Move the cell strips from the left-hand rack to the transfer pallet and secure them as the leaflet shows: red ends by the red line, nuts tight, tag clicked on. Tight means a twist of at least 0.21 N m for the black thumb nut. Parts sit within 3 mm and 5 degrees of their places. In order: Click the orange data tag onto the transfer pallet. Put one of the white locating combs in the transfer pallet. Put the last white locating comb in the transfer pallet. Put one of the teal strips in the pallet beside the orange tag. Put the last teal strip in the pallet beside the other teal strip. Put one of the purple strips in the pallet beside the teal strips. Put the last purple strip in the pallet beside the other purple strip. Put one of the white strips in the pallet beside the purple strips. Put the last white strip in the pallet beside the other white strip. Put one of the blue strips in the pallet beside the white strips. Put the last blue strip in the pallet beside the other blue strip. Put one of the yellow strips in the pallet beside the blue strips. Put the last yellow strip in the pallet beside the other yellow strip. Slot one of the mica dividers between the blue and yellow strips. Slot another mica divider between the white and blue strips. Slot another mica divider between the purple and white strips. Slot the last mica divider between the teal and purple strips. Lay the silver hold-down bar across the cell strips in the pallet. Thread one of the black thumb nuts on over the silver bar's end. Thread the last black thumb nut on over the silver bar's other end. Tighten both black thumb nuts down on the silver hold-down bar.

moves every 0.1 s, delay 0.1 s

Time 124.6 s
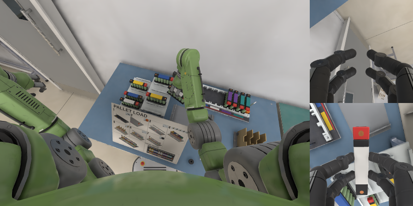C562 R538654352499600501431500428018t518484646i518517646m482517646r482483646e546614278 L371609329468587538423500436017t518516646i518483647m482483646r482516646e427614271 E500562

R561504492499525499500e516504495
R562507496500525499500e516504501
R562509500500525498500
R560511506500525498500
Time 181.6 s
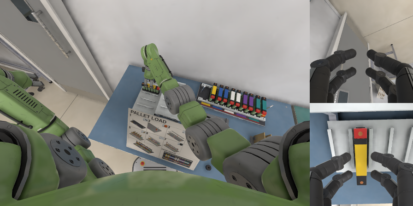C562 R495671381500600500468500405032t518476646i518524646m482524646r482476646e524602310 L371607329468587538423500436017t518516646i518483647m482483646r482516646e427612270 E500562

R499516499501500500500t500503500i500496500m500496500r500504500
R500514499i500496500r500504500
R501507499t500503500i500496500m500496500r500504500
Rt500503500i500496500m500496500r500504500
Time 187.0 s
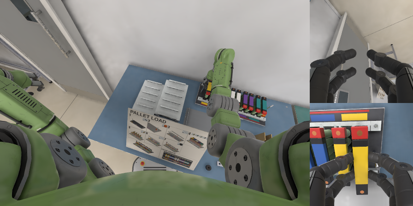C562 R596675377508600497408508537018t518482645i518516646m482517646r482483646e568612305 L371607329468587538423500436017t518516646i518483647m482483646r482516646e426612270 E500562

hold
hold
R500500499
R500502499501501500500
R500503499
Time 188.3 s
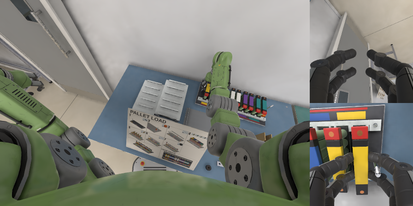C562 R595680378508600498408508538018t518482645i518516646m482517646r482483646e567613305 L371607329468587538423500436017t518516646i518483647m482483646r482516646e426612270 E500562

hold
R499500498t500512495i500483493m500484494r500518493
Rt500503499i500496499m500496499r500504499
Rt500499500i500501500m500501500r500499500
Rt500499500
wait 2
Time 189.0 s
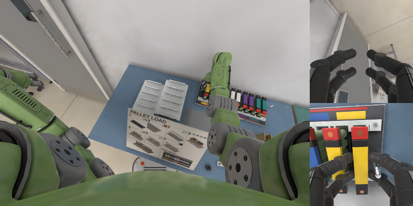C562 R595681378508600498408508538022t518480646i518518646m482519646r482481646e568613306 L371607329468587538423500436017t518516646i518483647m482483646r482516646e426612270 E500562

R500484498
R502468497t500501500i500497499m500497499r500503499
R513458490t500508497i500486495m500486495r500514495
R525459480t500515494i500477490m500477490r500523490
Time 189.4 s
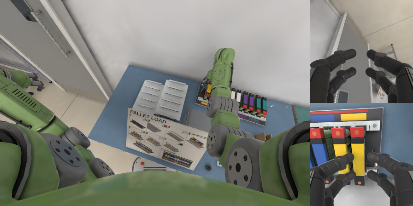C562 R596673377508600498408508538019t518481646i518516645m482517645r482483645e567612305 L371607329468587538423500436017t518516646i518483647m482483646r482516646e426612270 E500562

R538474470500500501500t500498502i500503502m500503502r500497502
R548493461500499501500t500493504i500508505m500508505r500492505
R552503457500499501500t500501501i500499501m500496500r500503500
R550504455499499501500t500500501i500504502m500503502r500498502
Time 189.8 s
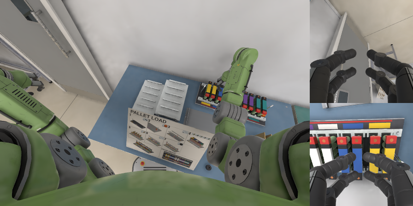C562 R613664363507600499407506537013t518483646i518512645m482513646r482487646e573613297 L371607329468587538423500436017t518516646i518483647m482483646r482516646e426612271 E500562

R547505453499499501500t500503499i500498499m500497499r500504499
R543505450500499501500t500499501i500506502m500506502r500495502
R539504447500499501500t500499501
R535504444
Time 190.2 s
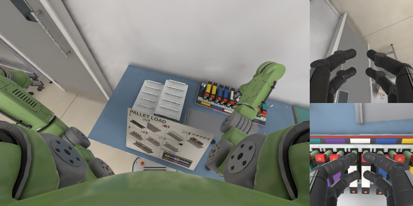C562 R632667342504600499407504536010t518486646i518512646m482512646r482488646e580616286 L371607329468587538423500436017t518516646i518483647m482483646r482516646e426612270 E500562

R530505442500499500500e505504472
R526506440500498501500
R522505438
R518505437499499501500
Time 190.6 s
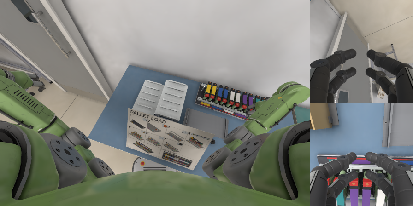C562 R645670317503600500406502534014t518485647i518514646m482514647r482486647e582619273 L371608329468587539423500436017t518516646i518483647m482483646r482516646e426613271 E500562

R514505436
R510505436499499501500
R508504439
R506503444499499501500
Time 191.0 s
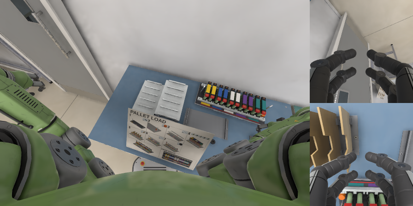C562 R651672289501600501405501532014t518485647i518514646m482514647r482486647e580622261 L371608329468587538423500436017t518516646i518483647m482483646r482516646e426613271 E500562

R504503456
R503502469
R501501484
hold
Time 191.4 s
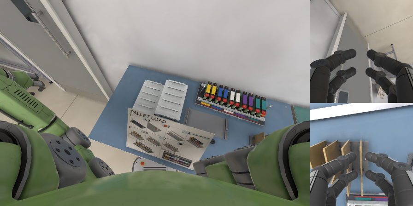C562 R652674273500600500405500532014t518485647i518514646m482514647r482486647e578623255 L371608329468587538423500436017t518516646i518483647m482483646r482516646e426613271 E500562

R500500499
R500500499500500500500
hold
R499500499
R499507499
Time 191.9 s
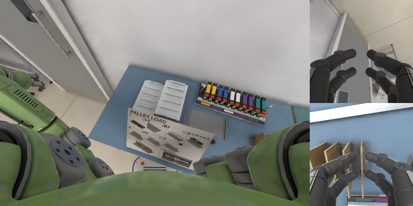C562 R652674272500600500405500532014t518485647i518514646m482514647r482486647e578623254 L371608329468587538423500436017t518516646i518483647m482483646r482516646e426613271 E500562

R499514499t500503500i500498500m500497500r500503500
R500515500t500506500i500496500m500495500r500505500
R500513500i500496500m500495500r500505500
R500508499t500506500i500495500m500495500r500505500
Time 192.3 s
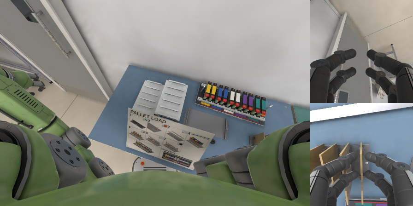C562 R652679272500600500405500532009t518488647i518513646m482512647r482488647e578625255 L371608329468587538423500436017t518516646i518483647m482483646r482516646e426613271 E500562

Rt500506500i500495500m500495500r500505500
Rt500501500i500495500m500499500r500505500
Rt500506497i500492496m500491496r500508496
Rt500518490i500476486m500474485r500524486
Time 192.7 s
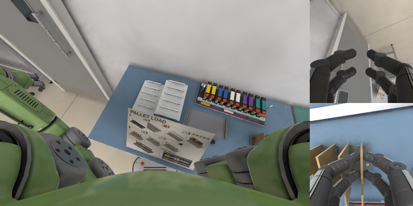C562 R652681272500600500405500532001t518492648i518509647m482509647r482492647e578625254 L371608329468587538423500436017t518516646i518483647m482483646r482516646e426613271 E500562

Rt500528482i500464474m500462473r500536473
Rt500529480i500461471m500460470r500539470
Rr500538471
hold
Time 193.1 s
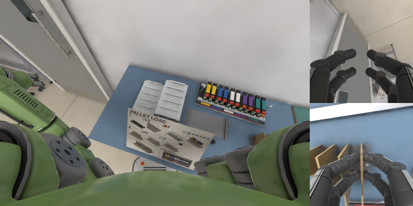C562 R652681272500600500405500532000t518494646i518507646m482507646r482494646e577625254 L371608329468587538423500436017t518516646i518483647m482483646r482516646e426613271 E500562

Rt500528482
R500496499
R500484499
R499468499
R498453501
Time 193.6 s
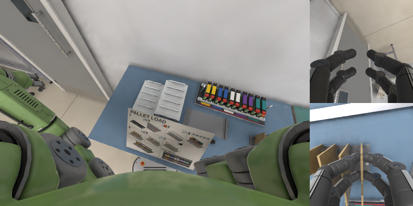C562 R652678272500600500405500532000t518494646i518507646m482507646r482494646e578625254 L371608329468587538423500436017t518516646i518483647m482483646r482516646e426613271 E500562

R496444505
R489448520
R481457535
R476466546500501501500
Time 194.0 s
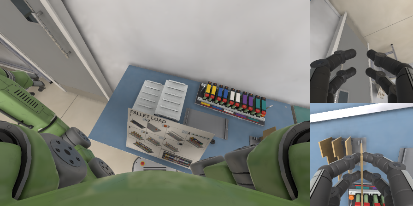C562 R651659274501600500405501532000t518494646i518508646m482507646r482494646e578616256 L371608329468587538423500436017t518516646i518483647m482483646r482516646e426613271 E500562

R473473552
R471478554500501501500
R471480554501501501500
R471482554501501501500
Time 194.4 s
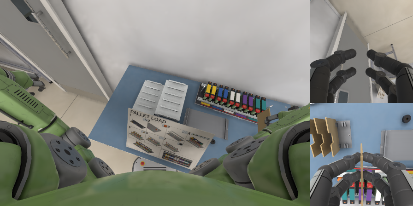C562 R639645298501600499406501533000t518494646i518508646m482507646r482494646e576609263 L371608329468587538423500436017t518516646i518483647m482483646r482516646e426613271 E500562

R471485554501501501500
R470488555501502501500
R470491556
R470495556501501500500
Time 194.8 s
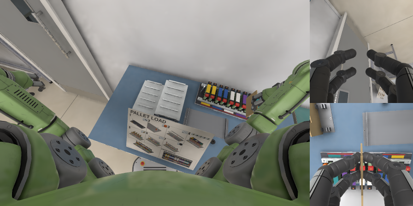C562 R627638322500600499406501535000t518495646i518508646m482507646r482494646e575603273 L371608329468587538423500436017t518516646i518483647m482483646r482516646e426613271 E500562

R470498556
R470501556502501500500
R471505554
R476516544502501500500
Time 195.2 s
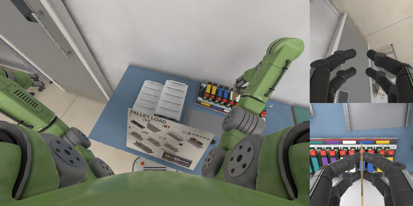C562 R614638347500600499407501536000t518495646i518508646m482507646r482494646e575602287 L371608329468587538423500436017t518516646i518483647m482483646r482516646e426613271 E500562

R482528531
R490539515
R497545504
R500548498
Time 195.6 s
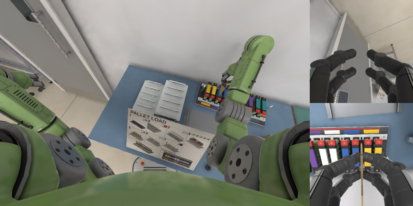C562 R607649361500600499407501537000t518495646i518508646m482507646r482494646e574611296 L371608329468587538423500436017t518516646i518483647m482483646r482516646e427613270 E500562

R501546497
R501538498
R500528499
R500515499
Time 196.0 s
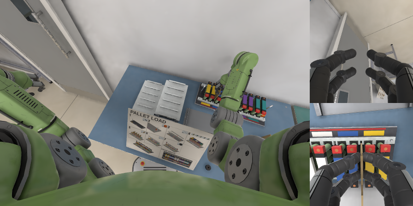C562 R606667362500600499407500537000t518495646i518508646m482507646r482494646e572620294 L371608329468587538423500436017t518516646i518483647m482483646r482516646e426613270 E500562

hold
hold
hold
hold
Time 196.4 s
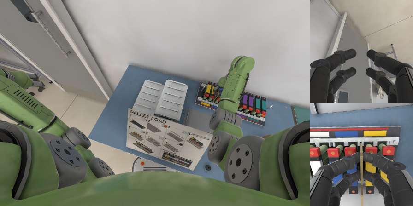C562 R606672362500600500407500537000t518495646i518508646m482507646r482494646e572622293 L371608329468587538423500436017t518516646i518483647m482483646r482516646e426613270 E500562

hold
hold
R501500499
hold
hold
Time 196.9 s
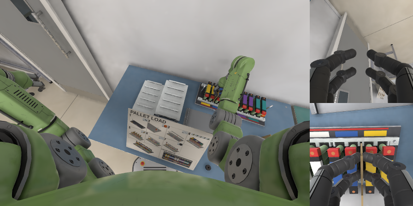C562 R607673362500600500407500537000t518495646i518508646m482507646r482494646e572622293 L371608329468587538423500436017t518516646i518483647m482483646r482516646e426613270 E500562

hold
R500500499
R501502499
R501504498
R501505498501499501500
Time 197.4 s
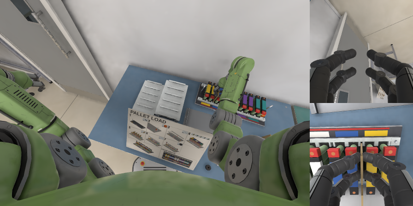C562 R607674362500600500407500537000t518495646i518508646m482507646r482494646e572622293 L371608329468587538423500436017t518516646i518483647m482483646r482516646e426613270 E500562

R500505499
R500504499
R499504499
R500505499
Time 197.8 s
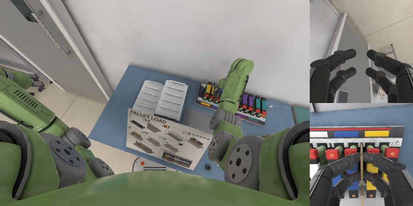C562 R607676362499600501407499536000t518495646i518508646m482507646r482494646e573623293 L371608329468587538423500436017t518516646i518483647m482483646r482516646e426613270 E500562

R500505499
R500503498
R500501499
R500500499
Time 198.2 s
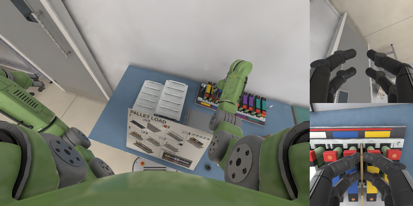C562 R607678362499600501407499536000t518495646i518508646m482507646r482494646e572623293 L371608329468587538423500436017t518516646i518483647m482483646r482516646e426613270 E500562

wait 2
Rt500518490i500472483m500472483r500527484
Rt500505498i500493497m500493497r500507497
Rt500499500i500501500m500501500r500499500
Rt500499500i500501500m500501500r500499500
Rt500499500i500501500m500501500r500499500
Rt500498499i500502499m500501499r500499499
Rt500495500i500504500m500504500r500495500
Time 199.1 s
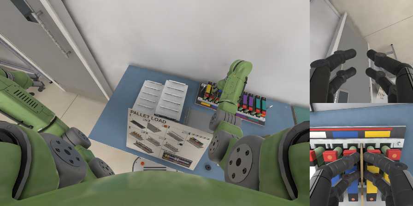C562 R607678362500600501407499536002t518492646i518510646m482510647r482491646e573623293 L371608329468587538423500436017t518516646i518483647m482483646r482516646e426613271 E500562

Rt500495500i500505500m500505500r500494500
Ri500503501m500503501r500496501
hold
hold
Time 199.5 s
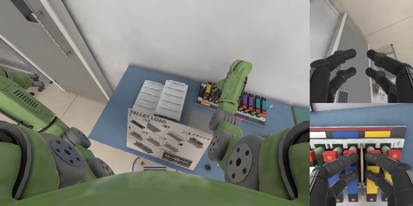C562 R607678362499600501407499536012t518487646i518514646m482514646r482486646e572623293 L371608329468587538423500436017t518516646i518483647m482483646r482516646e426613270 E500562

hold
hold
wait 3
R500495498
R501482498
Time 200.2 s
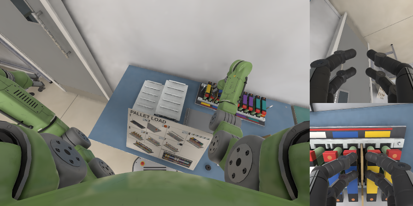C562 R607678362499600501407499536012t518486646i518515647m482514647r482486647e572623293 L371608329468587538423500436017t518516646i518483647m482483646r482516646e426613270 E500562

R504470492t500499501m500501500r500499500
R512467478
R521471463499500500500t500499500
R528480452
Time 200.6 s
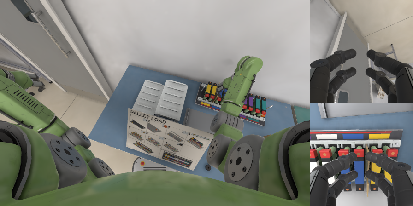C562 R611667355500600502407499536013t518485647i518515647m482515647r482485647e573622290 L371608329468587538423500436017t518516646i518483647m482483646r482516646e427613270 E500562

R531488447499499500500
R532493446
R533495446499499500500
R532498445
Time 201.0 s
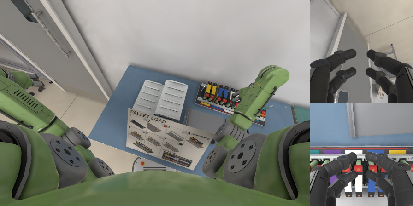C562 R624661333500600502406499535014t518485646i518515647m482515647r482485647e575623279 L371608329468587538423500436017t518516646i518483647m482483646r482516646e426613271 E500562

R532501445498499500500
R532504445
R532506445499499500500
R531509445e506497481 Le500501500
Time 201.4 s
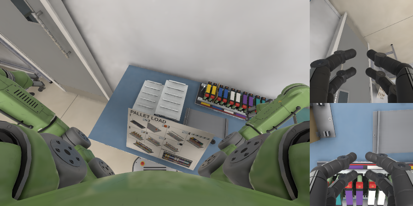C562 R637662310500600501406499534014t518485646i518515647m482515647r482485647e577623268 L371608329468587538423500436017t518516646i518483647m482483646r482516646e426613271 E500562

R531511446499499500500
R531514447
R530516448499499499500
R528515452
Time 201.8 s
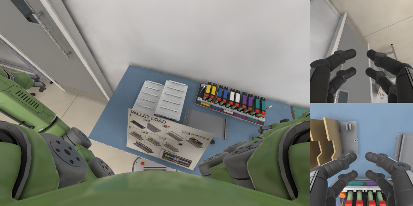C562 R651669287499600501406499533014t518485646i518515647m482515647r482485647e581624261 L371609329468587538423500436017t518516646i518483647m482483646r482516646e426614271 E500562

R524514458
R519511467500499499500
R512507478
R505503489
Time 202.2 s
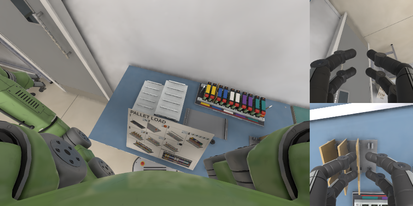C562 R660675271499600501405499532014t518485646i518515647m482515647r482485647e586625256 L371609329468587538423500436017t518516646i518483647m482483646r482516646e426614271 E500562

hold
R499499499
hold
hold
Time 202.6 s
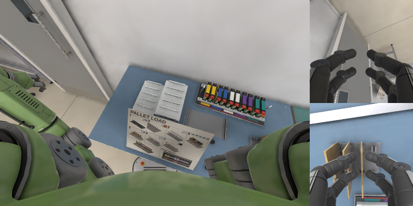C562 R661675269500600501405500531014t518485646i518515647m482515647r482485647e586625255 L371609329468587538423500436017t518516646i518483647m482483646r482516646e426614271 E500562

R500507500
R499514500t500503500i500497500m500496500r500503500
R499515499t500505500i500495500m500494500r500506500
R499513499t500505500i500495500m500494500
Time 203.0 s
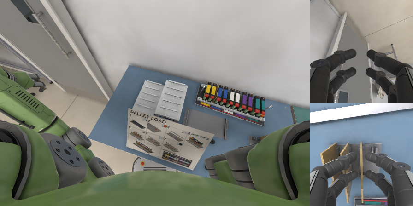C562 R661678269500600500405500531012t518486646i518514647m482514647r482486647e586626255 L371609329468587538423500436017t518516646i518483647m482483646r482516646e426614271 E500562

R499508499t500505500i500495500m500494500r500506500
Rt500505500i500495500m500494500r500506500
Rt500503500i500495500m500499499r500503500
Rt500510495i500484492m500483491r500516492
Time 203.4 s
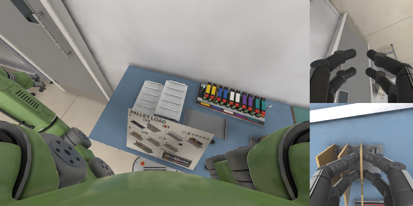C562 R661682269500600500405500531001t518492647i518509647m482509648r482491648e586627255 L371609329468587538423500436017t518516646i518483647m482483646r482516646e426614271 E500562

R500500499t500521487i500469480m500467479r500531479
Rt500529480i500460468m500458468r500541468
Rt500528481i500461470m500459469r500540470
Rt500527482
Rr500539470
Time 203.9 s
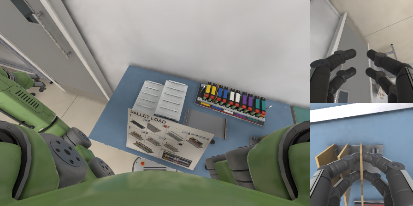C562 R661682269500600500405500531000t518494646i518507646m482507646r482494646e586627255 L371609329468587538423500436017t518516646i518483647m482483646r482516646e426614271 E500562

hold
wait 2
R499483499
R499466501
R494455512
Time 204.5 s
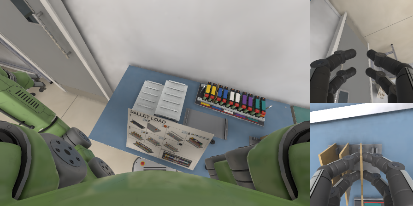C562 R660677269500600500405500532000t518494646i518507646m482507646r482494646e585627255 L371609329468587538423500436017t518516646i518483647m482483646r482516646e426614271 E500562

R488454526
R481466542499501500500
R476481555
R474489560500501501500
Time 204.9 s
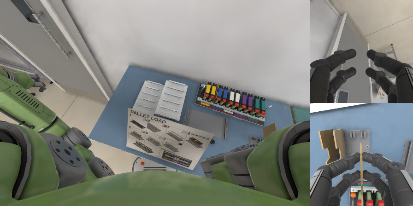C562 R655662284501600499405501532000t518494646i518507646m482507646r482494646e585621259 L371609329468587538423500436017t518516646i518483647m482483646r482516646e426614271 E500562

R475491560501502501500
R474492560
R474492560501501500500
R474491559501501500500
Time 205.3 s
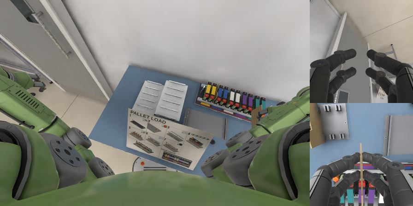C562 R644658310500600499406501534000t518494646i518507646m482507646r482494646e583619268 L371609329468587538423500436017t518516646i518483647m482483646r482516646e426614271 E500562

R473491559
R474490559502501500500
R474492559502502500500
R476500555
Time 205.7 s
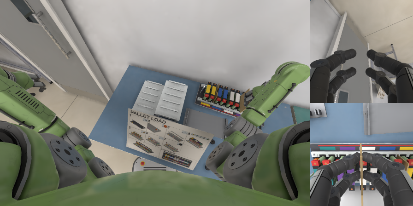C562 R633655336500600499407501536000t518494646i518507646m482507646r482494646e583617282 L371609329468587538423500436017t518516646i518483647m482483646r482516646e426614271 E500562

R479511548501501500500
R486527530
R494538513
R498537502
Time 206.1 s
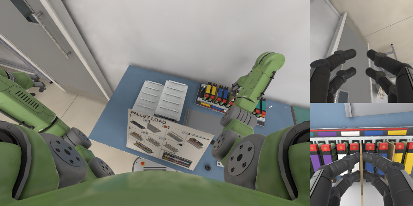C562 R626663353500600498407500537000t518494646i518507646m482507646r482494646e582616293 L371609329468587538423500436017t518516646i518483647m482483646r482516646e426614270 E500562

R500528499
R500515498
hold
R500499499
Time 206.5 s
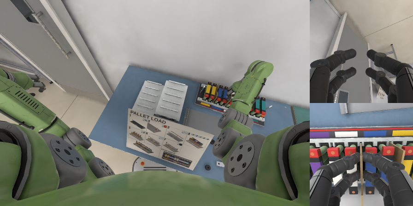C562 R625674354500600500407500537000t518494646i518507646m482507646r482494646e581620292 L371609329468587538423500436017t518516646i518483647m482483646r482516646e426614271 E500562

hold
R500499499501500500500 L500499499
R501500498
R501503498501500501500 L500499498
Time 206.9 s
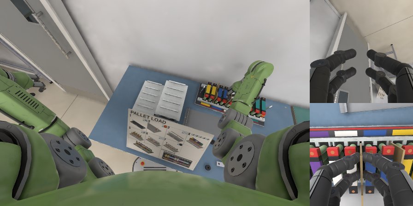C562 R625674354500600500407500537000t518494646i518507646m482507646r482494646e581620292 L371609329468587538423500436017t518516646i518483647m482483646r482516646e426613270 E500562

R501505498
R501505499
R500504499501500500500
R499504499
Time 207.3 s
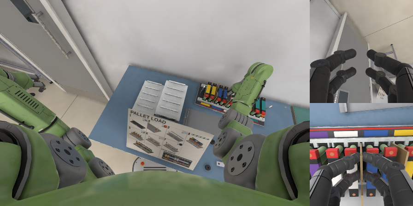C562 R626676354499600501407499537000t518494646i518507646m482507646r482494646e581621292 L371609329468587538423500436017t518516646i518483647m482483646r482516646e426613271 E500562

R499504499
R500505499
R500504499
R500502499
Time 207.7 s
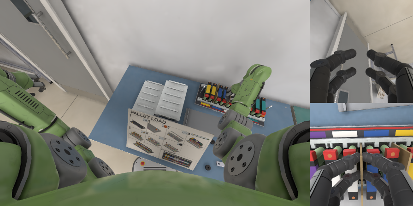C562 R626679354499600501407498537000t518494646i518507646m482507646r482494646e581621291 L371609329468587538423500436017t518516646i518483647m482483646r482516646e426613270 E500562

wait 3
R499499499500500500500t500514493i500478488m500477488r500522488
Rt501500500i500499500m500499500r500501500
Rt500499500i500501500m500501500r500499500
Rt500499500i500501500m500501500r500499500
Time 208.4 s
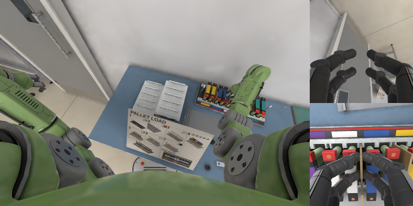C562 R626679354499600501407498537000t519492646i518508647m482508647r482492647e581621291 L371609329468587538423500436017t518516646i518483647m482483646r482516646e426613270 E500562

Rt500499499i500501499m500501499r500499499
Rt500498499i500502499m500502499r500498499
Rt500495499i500505499m500505499r500495499
Rt500495500i500504500m500505500
Rt500498501r500497501
